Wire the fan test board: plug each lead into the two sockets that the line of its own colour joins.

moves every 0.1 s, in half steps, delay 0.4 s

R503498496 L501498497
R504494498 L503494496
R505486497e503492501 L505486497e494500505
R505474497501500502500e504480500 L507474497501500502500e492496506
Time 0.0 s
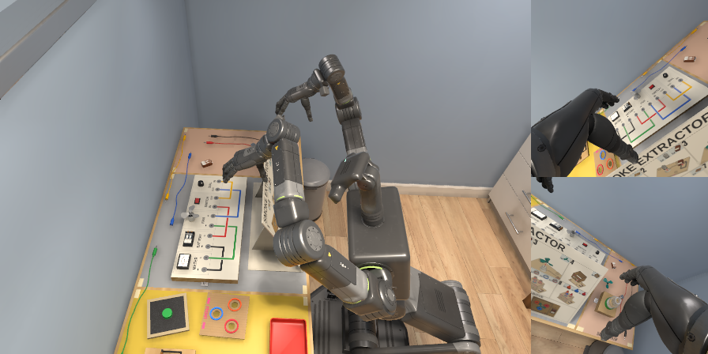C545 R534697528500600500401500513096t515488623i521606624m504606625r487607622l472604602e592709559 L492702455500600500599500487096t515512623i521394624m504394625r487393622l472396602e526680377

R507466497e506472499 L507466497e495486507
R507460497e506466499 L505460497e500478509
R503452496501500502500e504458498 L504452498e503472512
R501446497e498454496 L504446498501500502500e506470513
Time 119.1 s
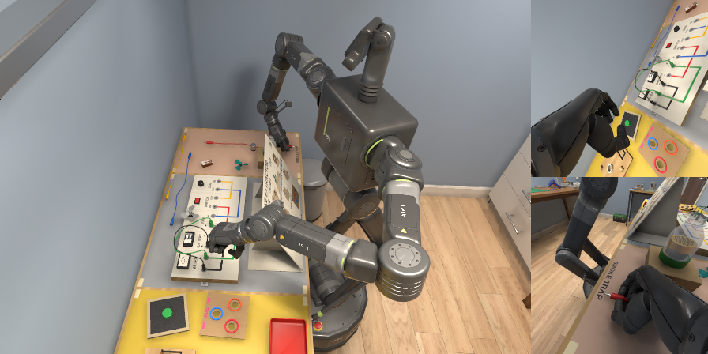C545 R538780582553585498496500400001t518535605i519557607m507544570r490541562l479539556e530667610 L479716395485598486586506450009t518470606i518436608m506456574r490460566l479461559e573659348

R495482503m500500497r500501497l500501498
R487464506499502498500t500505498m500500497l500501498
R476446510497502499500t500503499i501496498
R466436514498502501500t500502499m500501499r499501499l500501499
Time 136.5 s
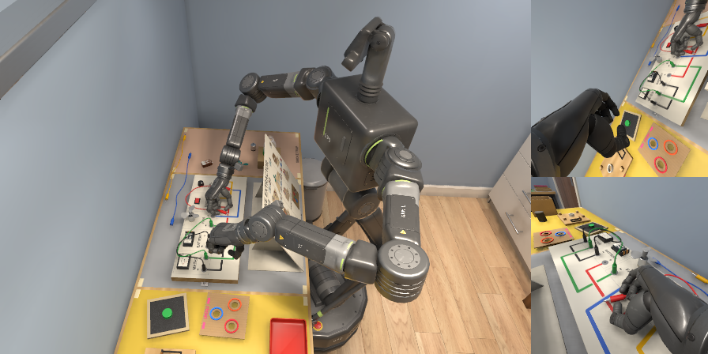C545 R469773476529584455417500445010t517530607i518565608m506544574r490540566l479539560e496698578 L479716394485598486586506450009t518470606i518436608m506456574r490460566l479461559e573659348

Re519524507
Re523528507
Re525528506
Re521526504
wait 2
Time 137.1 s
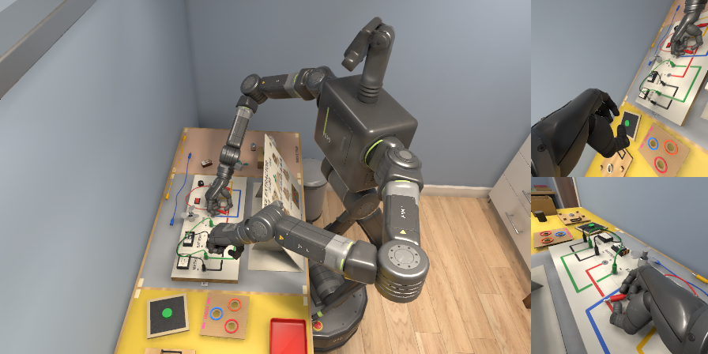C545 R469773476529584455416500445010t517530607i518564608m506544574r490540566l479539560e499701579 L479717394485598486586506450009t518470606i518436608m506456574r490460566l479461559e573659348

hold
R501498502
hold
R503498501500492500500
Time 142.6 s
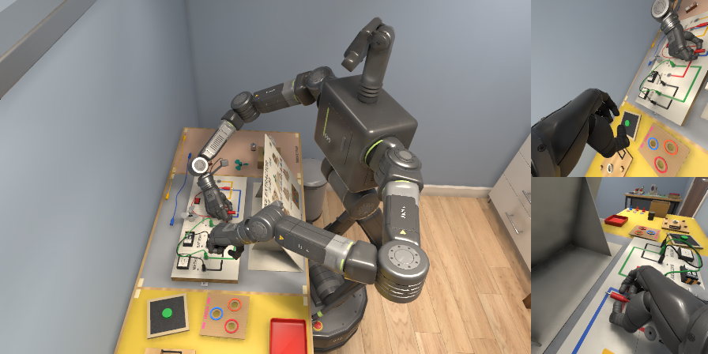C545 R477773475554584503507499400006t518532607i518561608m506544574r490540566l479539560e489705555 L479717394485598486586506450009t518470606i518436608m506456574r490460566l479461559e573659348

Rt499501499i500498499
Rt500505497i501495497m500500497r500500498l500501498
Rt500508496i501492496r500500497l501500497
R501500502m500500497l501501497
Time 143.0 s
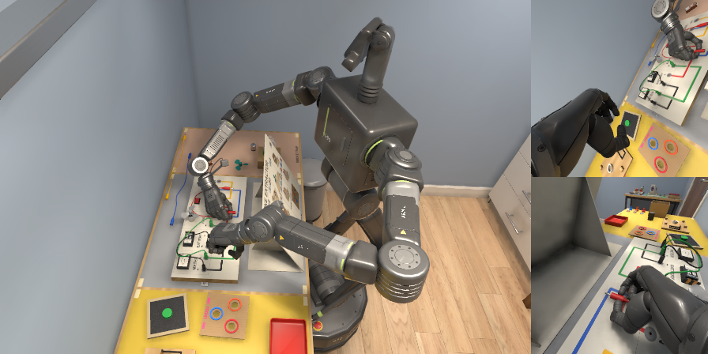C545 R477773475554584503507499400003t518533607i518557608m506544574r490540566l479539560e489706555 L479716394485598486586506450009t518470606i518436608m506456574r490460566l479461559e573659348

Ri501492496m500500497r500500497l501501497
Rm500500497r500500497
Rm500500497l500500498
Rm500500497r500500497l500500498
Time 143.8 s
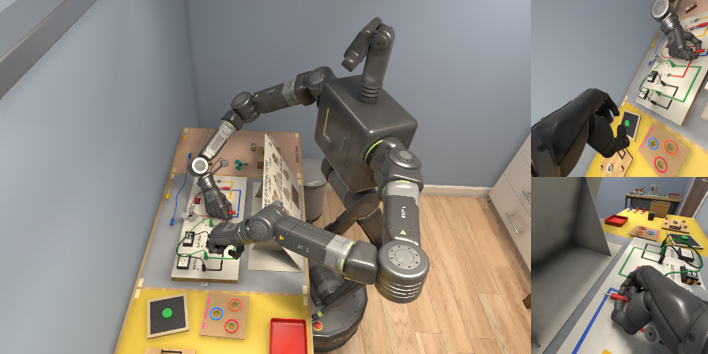C545 R477773475554584503507499400001t518535606i518556608m507544568r490540561l479540554e489706555 L479717394485598486586506450009t518470606i518436608m506456574r490460566l479461559e573659348

R487450506501534506500m500501499r500501499
R484450501501534509500r499502500
R482454497502534511500t500503499m500500501
R478456495502534511500e500460531
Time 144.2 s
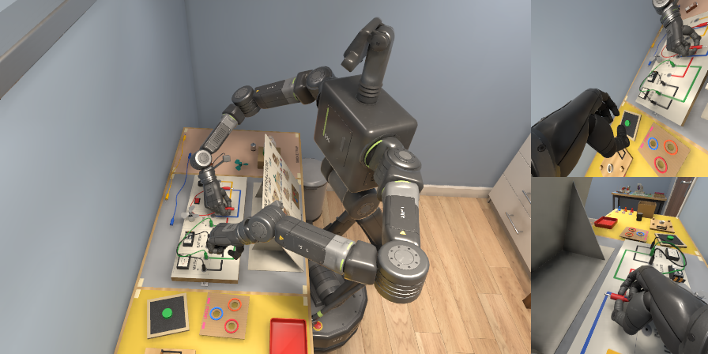C545 R476766476552585494489500401001t517534606i518557608m507544564r490541558l479541552e490701565 L479716394485598486586506450009t518470606i518436608m506456574r490460566l479461559e573659348

R478460490503534512500
R477464486507532515500
R480472482507530515500
R478478476508528516500
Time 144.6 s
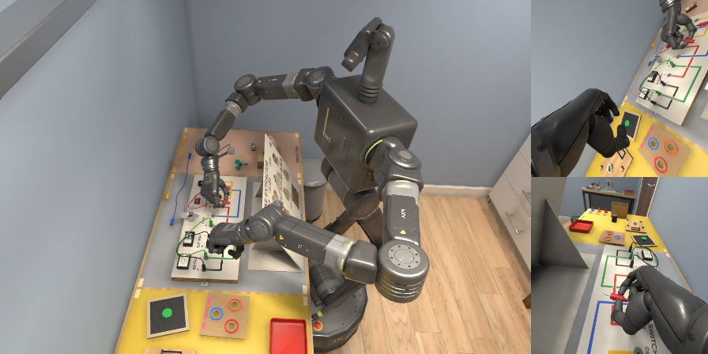C545 R471756475543589483464500407002t518534606i519557608m507544565r490543558l478541552e491694573 L479716394485598486586506450009t518470606i518436608m506456574r490460566l479461559e573659348

R479484473510526517500
R478486469513524518500
R478492469514524519500
R480498468515522521500
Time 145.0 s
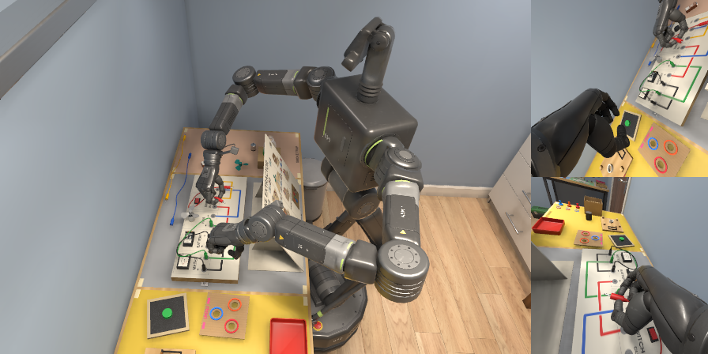C545 R465751471528594480444499417002t517534606i519557608m507544565r489543558l478541552e489688573 L479717394485598486586506450009t518470606i518436608m506456574r490460566l479461559e573659348

R483504468515520521500t501504498l500500501
R485508472518520522500
R489512474521518522500
R491516475524516523500i500495498e483512431
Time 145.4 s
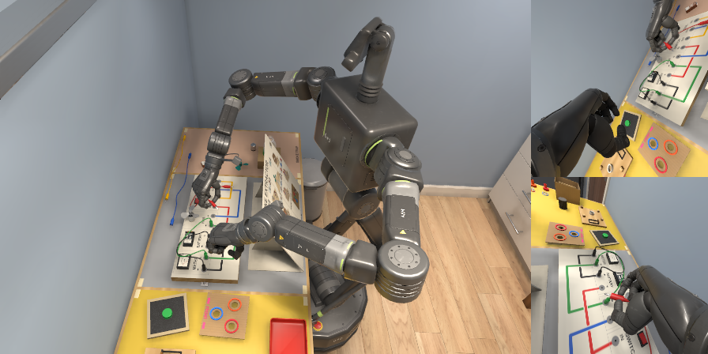C545 R460750464512598486431498427002t517534606i519557608m507544565r489543558l478541552e485689565 L479717394485598486586506450009t518470606i518436608m506456574r490460566l479461559e573659348

R495520477525514522500i500496498
R498522478525512522500t500504498i501495498
R499526484525510522500i501496498l501500500
R502528487525510522500i501495498
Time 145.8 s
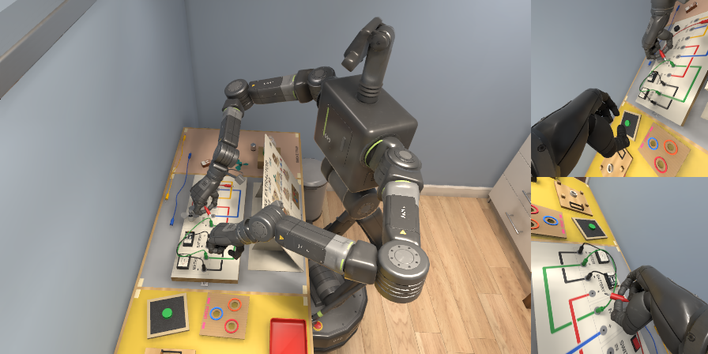C545 R456753458495600501423497437002t518534606i519557608m507544565r489543558l478541553e482693552 L479717394485598486586506450009t518470606i518436608m506456574r490460566l479461559e573659348

R504530491525508522500t500503499
R505530492526504519500r500499500
R504524495520502513500
R502510499510502508500i501496498
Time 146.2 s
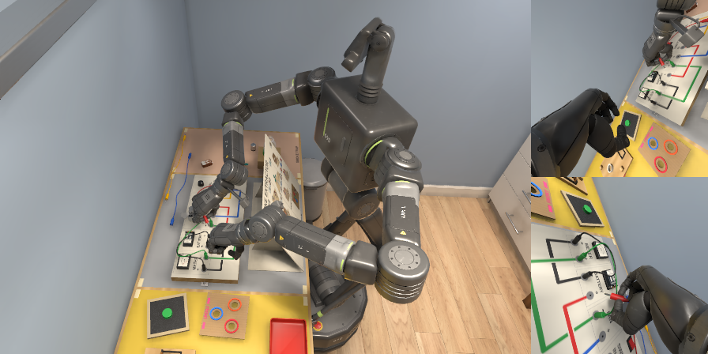C545 R455758455480596520418495443002t518534606i519557608m507544565r489543558l478541553e481697538 L479717394485598486586506450009t518470606i518436608m506456574r490460566l479461559e573659348

hold
R500498504
hold
hold
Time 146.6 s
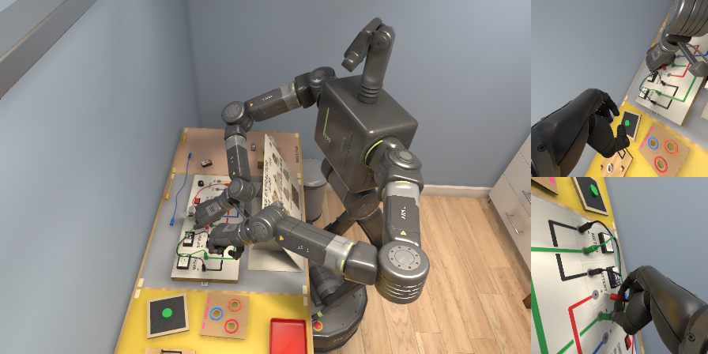C545 R455763454471589534417494444002t518534606i519557608m507544565r490542558l479541553e482700528 L479717394485598487586506450009t518470606i518436608m506456574r490460566l479461559e573659348

hold
hold
hold
hold
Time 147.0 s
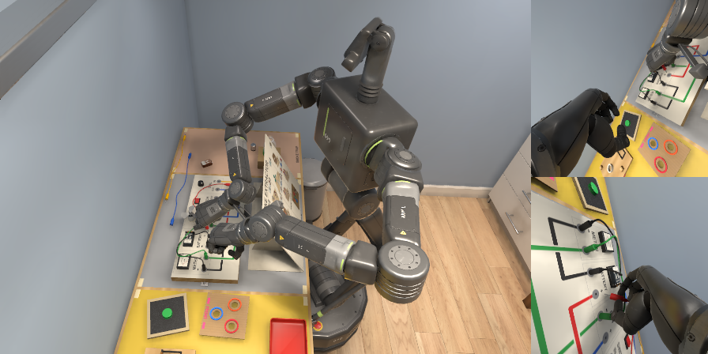C545 R455763454471589534417494445002t518534606i519557609m507544565r490542558l479541553e482700528 L479716394485598486586506450009t518470606i518436608m506456574r490460566l479461559e573659348

hold
R500514504e501500497
R500528504
R502524503
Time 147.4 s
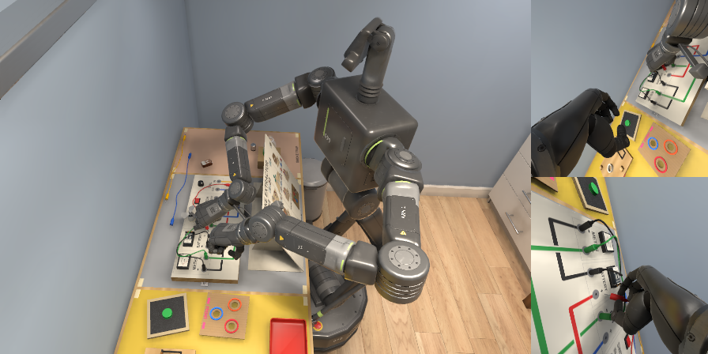C545 R455763454471589534417494444002t518534606i519557609m507544565r490542558l479541553e482700528 L479717394485598487586506450009t518470606i518436608m506456574r490460566l479461559e573659348

R501512502
hold
hold
hold
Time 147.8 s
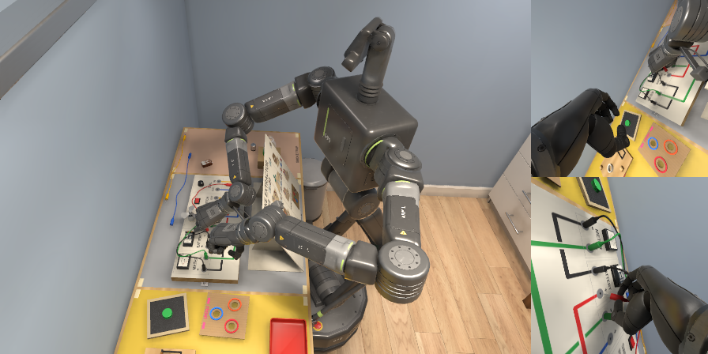C545 R455767454471589534417494444002t518534606i519557609m507544565r490542558l479541553e483701528 L479717394485598487586506450009t518470606i518436608m506456574r490460566l479461559e573659348

R502500503
hold
hold
Rt501505498i500494497m500500499r500501499l500500499
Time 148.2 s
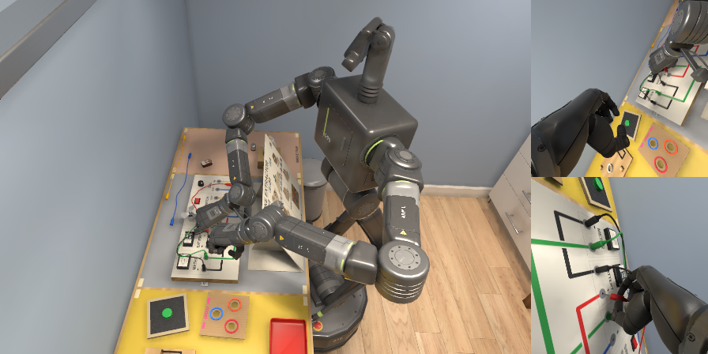C545 R455768454471589534417494444002t517534606i519557609m507544565r490542558l479541553e483701528 L479717394485598487586506450009t518470606i518436608m506456574r490460566l479461559e573659348

Ri501494496r500501498
Rt501507497i501492496m500501498l500501499
R503500498t501504498i501495497
R507500496i501496498
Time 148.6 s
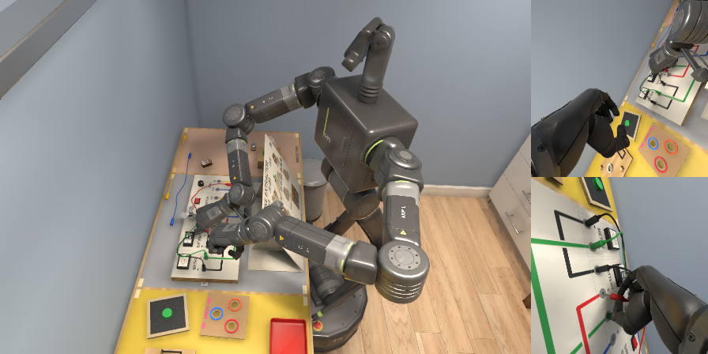C545 R455768455471589534417494444002t517534606i519557608m507544565r490542558l478541552e483701528 L479717394485598487586506450009t518470606i518436608m506456574r490460566l479461559e573659348

R507502496i501495498
R508502498t501505498i501494497
R506504499t501506498i501493497
Ri501492496
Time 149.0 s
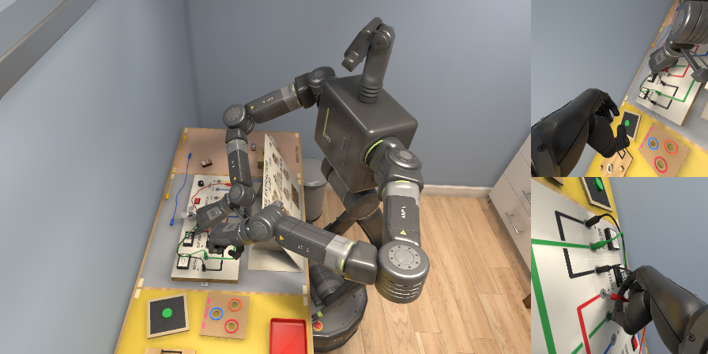C545 R455768454471589534417494445002t517534606i519556608m507545563r490543556l478542551e483701527 L479716394485598487586506450009t518470606i518436608m506456574r490460566l479461559e573659348

R504504500t502507497
Rt502508496i502491495
hold
Rt502508497
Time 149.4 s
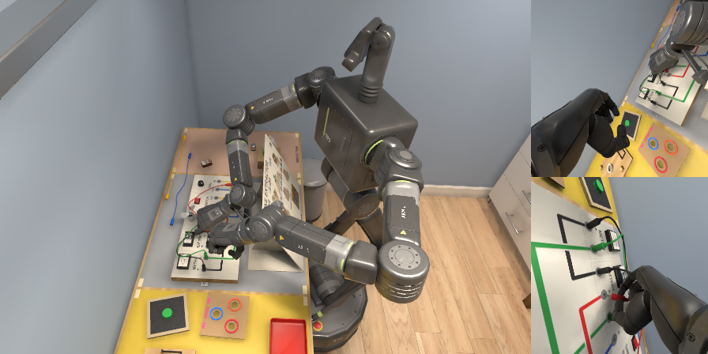C545 R455768454471589534417494445002t516535606i518557608m507545563r490543556l478542551e483702527 L479717394485598486586506450009t518470606i518436608m506456574r490460566l479461559e573659348

hold
hold
hold
R504500500
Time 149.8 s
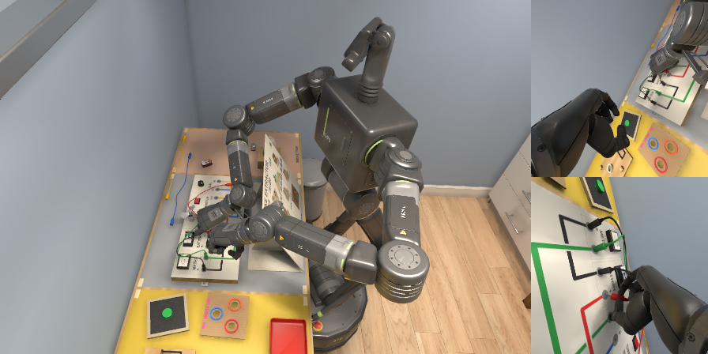C545 R456768453471589534417494445001t517535605i519557608m507545563r490543556l478542551e483702526 L479717394485598487586506450009t518470606i518436608m506456574r490460566l479461559e573659348

R508498498
R509498495
R509498492
R509498492
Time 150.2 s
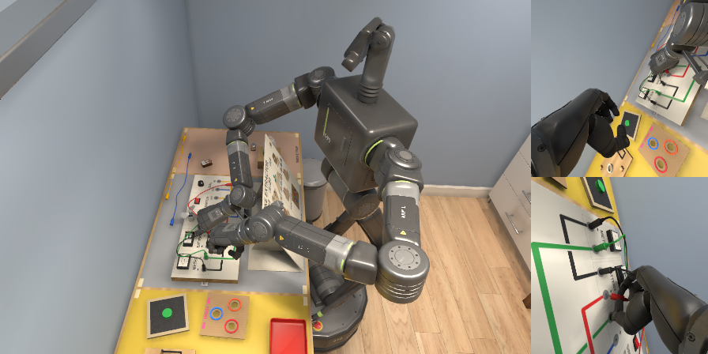C545 R456768453471589534417494445001t517535606i519557608m507545563r490543556l478542551e484702526 L479717394485598487586506450009t518470606i518436608m506456574r490460566l479461559e573659348

R509498492
R509500492
R507502496
R504504500
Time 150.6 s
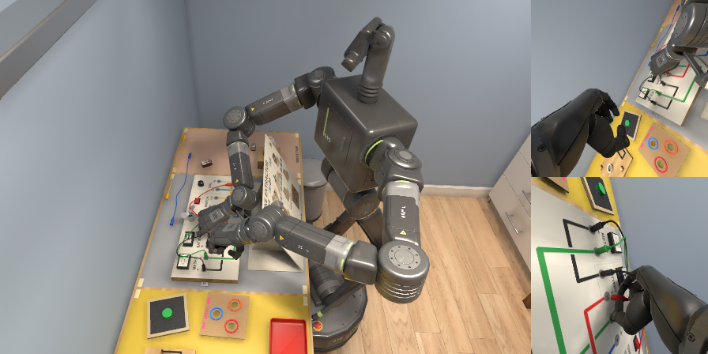C545 R457768452471589534417494445002t517535606i519557608m507545563r490543556l478542551e484702525 L479717394485598487586506450009t518470606i518436608m506456574r490460566l479461559e573659348

R503506501
R504506502
hold
hold
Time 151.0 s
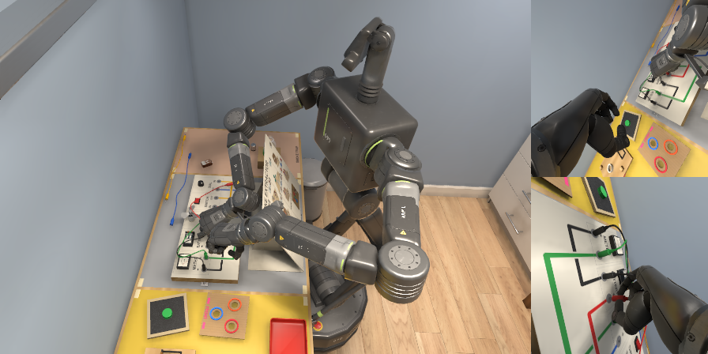C545 R458768450471589534417494445002t517535606i519557609m507545563r490543556l478542551e484703524 L479717394485598487586506450009t518470606i518436608m506456574r490460566l479461559e573659348

hold
hold
hold
R501504502t503515492i503485490m500500501
R501510502t504522487i505478484
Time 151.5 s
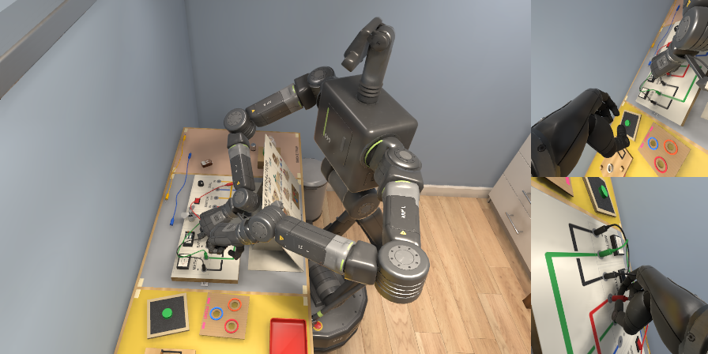C545 R458769450471589534417494445002t517535606i519557609m507545563r490543556l478542551e484703524 L479717394485598487586506450009t518470606i518436608m506456574r490460566l479461559e573659348

R501514502t504523485i505477482
R501516502
R502516503
R500518504500500500500
R500520504m500500499
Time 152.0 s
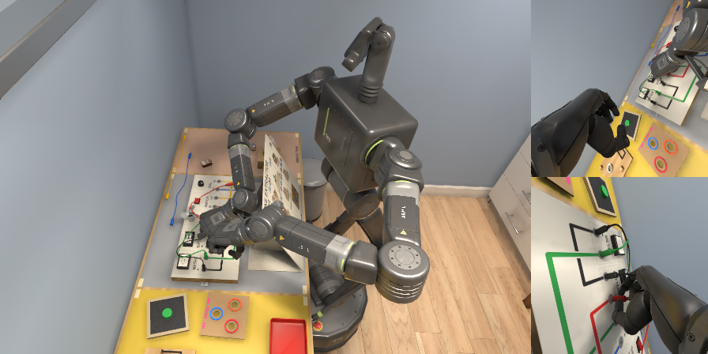C545 R458770450470589534417494445002t516535606i518557609m507545563r490543556l478542551e485704523 L479716394485598486586507450009t518470606i518436608m506456574r490460566l479461559e573659348

R499518506500500500500
R499516506
R499516506
R500518507
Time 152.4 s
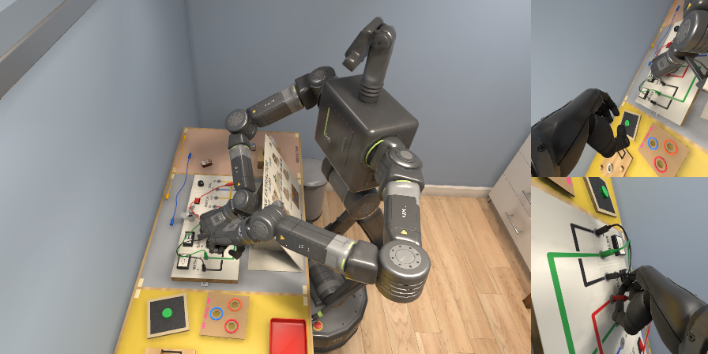C545 R458771450470589534417493444002t516535606i519557609m507545563r490543556l478542551e485704523 L479716394485598486586507450009t518470606i518436608m506456574r490460566l479461559e573659348

R500520507
R500520507501500497500
R500522507
hold
R501522509
hold
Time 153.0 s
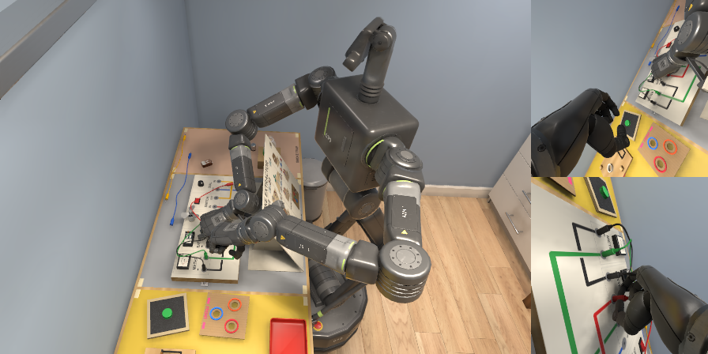C545 R458771450469589533417492444002t516535605i518557609m507546562r490543556l478542551e485705523 L480716394485598486586507450009t518470606i518436608m506456574r490460566l479461559e573659348

hold
R499494506t505521488i505479485m500499501
R500490507t503511495i502489492m500499505r500498503l500499501
R498492508t502499500i500502497m500497508r500497508l501499504
R498488508497500499500t501494501i500507499m500499507r500498506l501498505
R493466511488498491500t500493501i499508499m499500508
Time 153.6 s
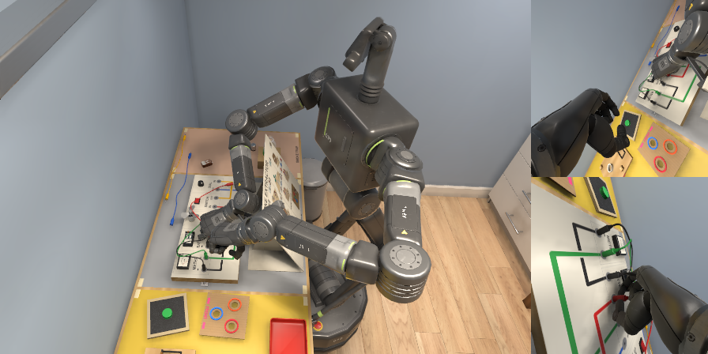C545 R458771450470589533417492444002t516535605i518557609m507546562r490543556l478542551e485704524 L480716394485598487586507450009t518470606i518436608m506456574r490460566l479461559e573659348

R484446517478496483500i499506500m499501509r500500502
R481436519476492480500t500498500i500502500m499501508r500500502l500500502
R484436517476488480500i500499500m500500503e484460569
R489440516477484479500m500500499r500500502l500500502
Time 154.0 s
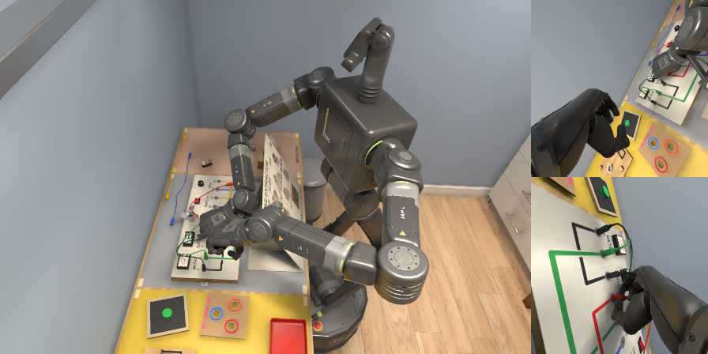C545 R459769450471590532418494444005t518533606i518562608m507543569r490540563l479540555e484703527 L479716394485598487586507450009t518470606i518436608m506456574r490460566l479461559e573659348

R491440520479482480500t500501500
R493444523481480481500l500500501
R493448528481478481500
R495454534483478480500
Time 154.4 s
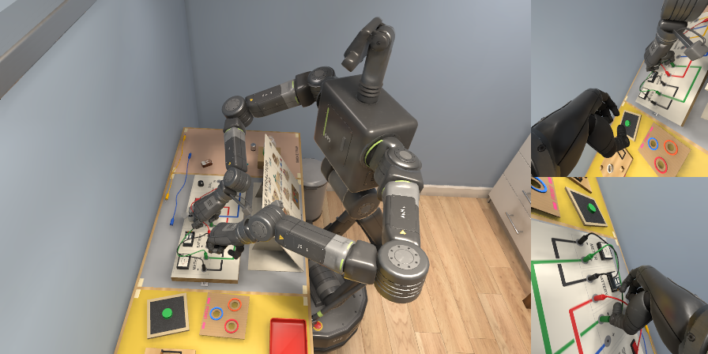C545 R455757453484598514421495439011t518529607i518565608m506544576r490540565l478540558e481695542 L479717394485598486586506450009t518470606i518436608m506456574r490460566l479461559e573659348

R496458540486478481500l501499501
R501464544487476482500
R503470550487474482500
R505476558490474483500
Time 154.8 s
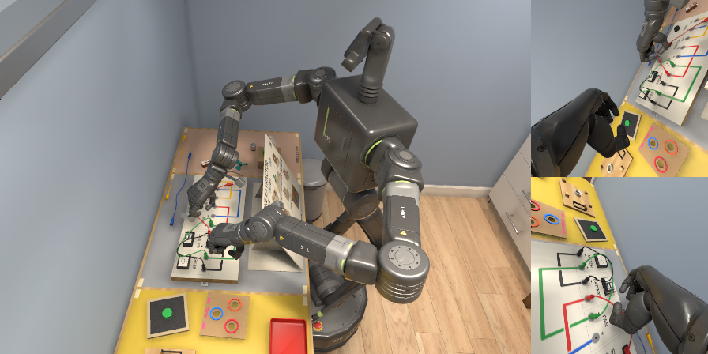C545 R454745457497600498431497428009t518530607i518564608m506543575r490540566l478540559e481688556 L479716394485598487586507450009t518470606i518436608m506456574r490460566l479461559e573659348

R506480562491474482500
R509488565493474481500
R512494565494472483500e521492539
R513502567495472484500
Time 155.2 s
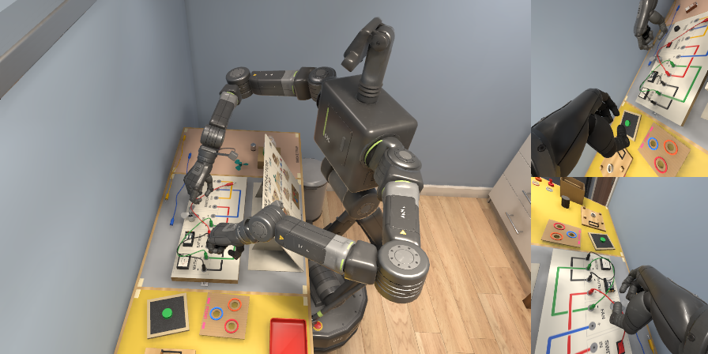C545 R455739467511599490445498417009t518530607i518564608m506543575r490540566l479539560e485683569 L479716394485598487586506450009t518470606i518436608m506456574r490460566l479461559e573659348

R513506567495470484500
R515512563495470484500
R514518562497468483500
R514526557498468485500
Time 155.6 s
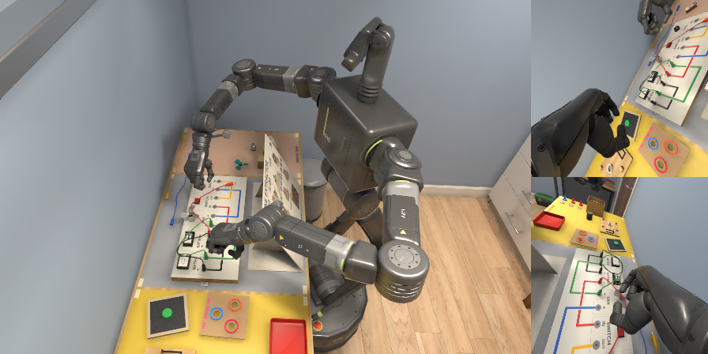C545 R457736481526596488462499408009t518530607i518564608m506543575r490540566l479539560e490681578 L479716394485598486586506450009t518470606i518436608m506456574r490460566l479461559e573659348

R514532550499466487500
R516538544502466487500
R515542540502466487500
R515544536502468487500
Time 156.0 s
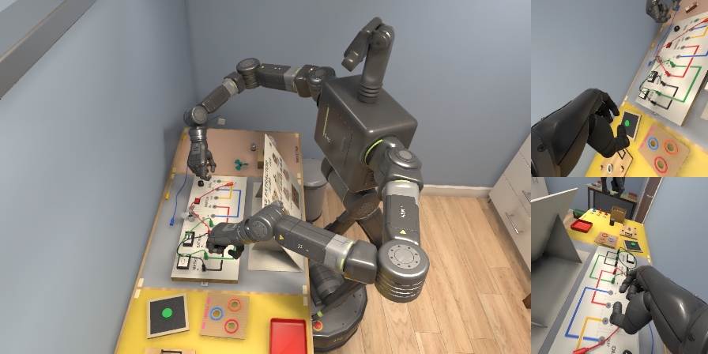C545 R460740495539592493483499401009t518530607i518564608m506543575r490540566l479539560e492684580 L479716394485598486586506450009t518470606i518436608m506456574r490460566l479461559e573659348

R514546531501468490500
R517546527503466493500
R518546522503468493500e486516462
R517544516502470496500
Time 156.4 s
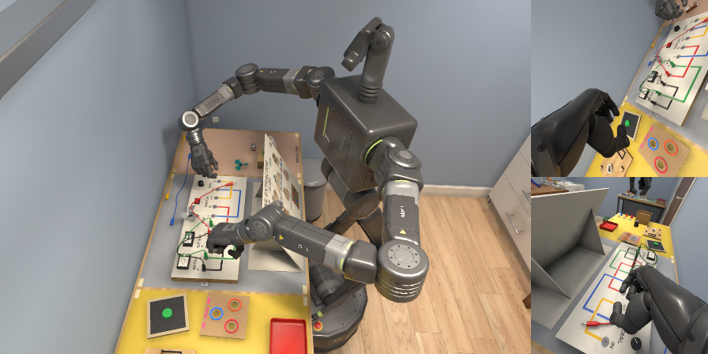C545 R463748505548588503508500400009t518530607i518564608m506543575r490540566l479539560e491689575 L479717394485598486586506450009t518470606i518436608m506456574r490460566l479461559e573659348

R515540509502472499500
R510526505502482499500
hold
hold
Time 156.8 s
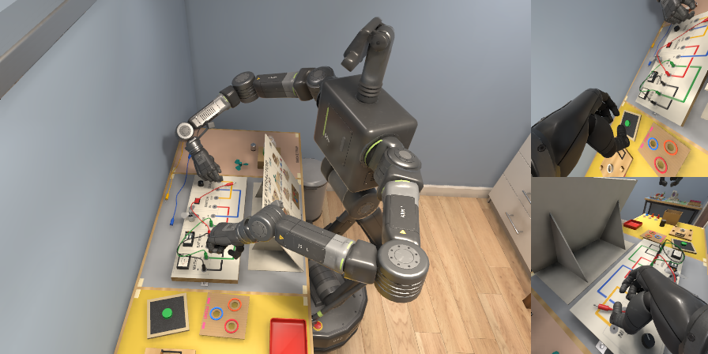C545 R466759511551584516531500405009t518530607i518564608m506543575r490540566l479539560e488693567 L479716395485598486586506450009t518470606i518436608m506456574r490460566l479461559e573659348

hold
R511510503499504503500t500498500i500501500
R521522504499508503500
R526528505499508503500
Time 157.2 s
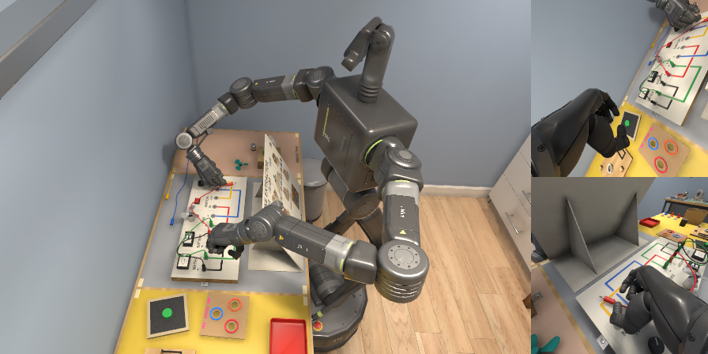C545 R468763512550584522541500409009t518530607i518564608m506543575r490540566l479539560e487695564 L479717394485598486586506450009t518470606i518436608m506456574r490460566l479461559e573659348

R525528503498508501500
R517528504
R507522503
R502516499
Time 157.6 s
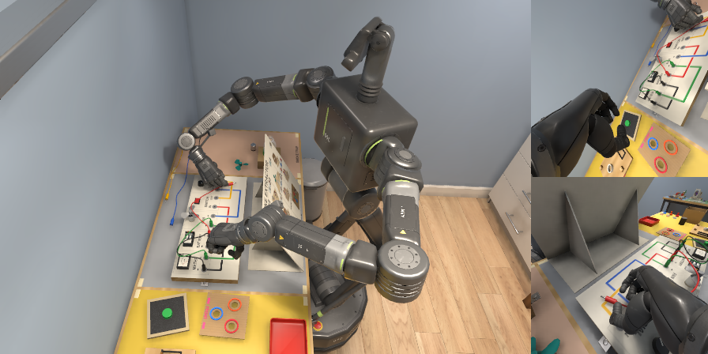C545 R470767512549585521538500407011t517529607i518565608m506543575r490540566l479539560e489697568 L479716394485598486586506450009t518470606i518436608m506456574r490460566l479461559e573659348

R502510499
hold
R503500501
hold
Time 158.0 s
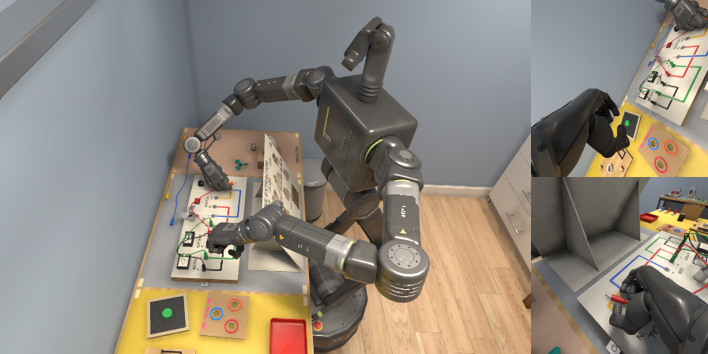C545 R473772513550585519535500406011t517528607i518565608m506543575r490540566l479539560e491699568 L479716394485598486586506450009t518470606i518436608m506456574r490460566l479461559e573659348

hold
Rt500503500i500497500
Rt500505500i500495500
hold
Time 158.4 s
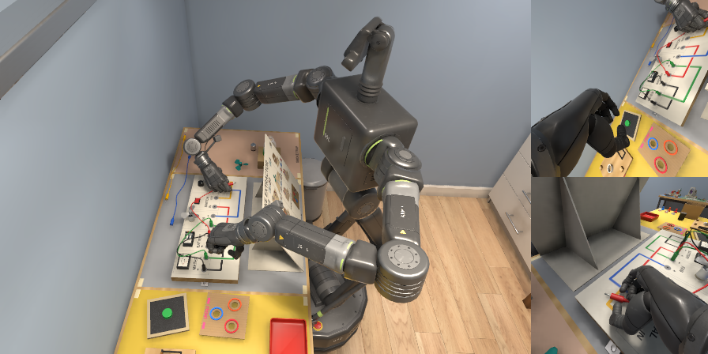C545 R473773512550585519535500406011t518528607i518565608m506543575r490540566l479539560e491700568 L479716394485598486586506450009t518470606i518436608m506456574r490460566l479461559e573659348

Ri501495500
Rt500502500i501495500
R501500502i501495500
Ri500495500
Rt500501499i500497499m500500499
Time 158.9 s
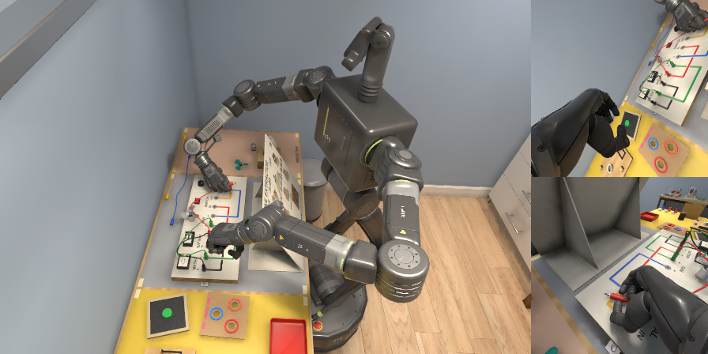C545 R473773512550585519535500406004t518533607i518561608m506543575r490540566l479539560e491700568 L479716394485598486586506450009t518470606i518436608m506456574r490460566l479461559e573659348

Rt500505497i501494496m500500497r500500497l500500498
R501502502t501509496i502492495l501500497
Rt500507497i501493497m500500497r500500497
Rt500506498i501494498m500500497r500500497l501501497
